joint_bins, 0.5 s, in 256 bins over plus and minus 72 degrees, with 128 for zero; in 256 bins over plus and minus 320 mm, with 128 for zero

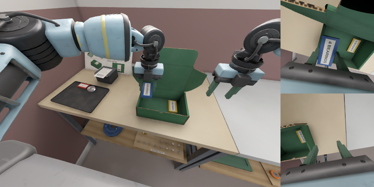R joints 142 43 -103 95 -74 91 -129, 534 -242 161, 1 -1 -100, -1 -100 1, 62. L joints 138 16 -103 84 -70 85 -111, 536 53 136, -1 0 -100, 8 -100 0, 49. Torso joints 380. Base. Head 12 45. Camera 204 17 435, 69 15 -71, 21 -98 0

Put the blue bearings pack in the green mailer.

128 128 128 128 128 128 128 143 114 105 125 104 122 120 120 94 128 128 128 128 128 128
